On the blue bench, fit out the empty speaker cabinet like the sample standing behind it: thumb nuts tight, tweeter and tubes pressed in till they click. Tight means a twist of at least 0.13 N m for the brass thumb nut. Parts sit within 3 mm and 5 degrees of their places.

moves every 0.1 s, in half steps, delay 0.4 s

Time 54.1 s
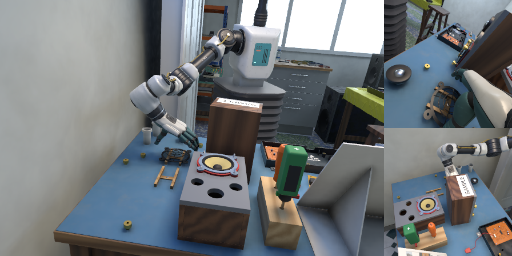C522 R492602466506598517599496487096t515473614i521621614m504621616r487622612l472617593e491556532

hold
Rt499501500
hold
hold
hold
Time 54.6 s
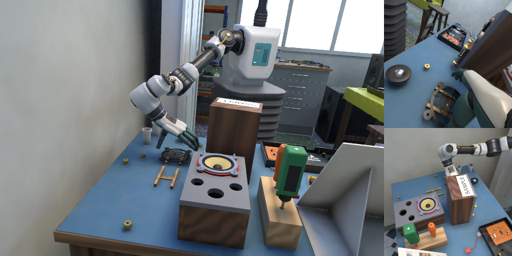C522 R492602466506598517599496486096t496484618i521621614m504621616r487622612l472617593e490556532

R501504504
R500514502
R502522502
R504520501
R503520504
R501518504
R501512504
hold
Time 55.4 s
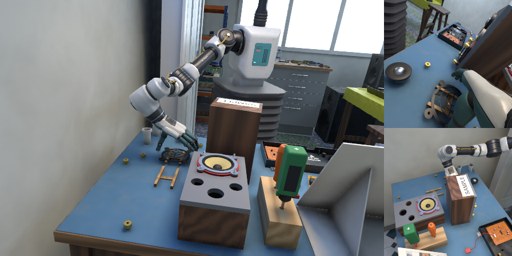C522 R492605466506598517599496486096t495484618i521621614m504621616r487622612l472617593e492556532

hold
hold
Rt501506502m500491507r500490507
Rt503517504r500487507
Rm500490507r500487507
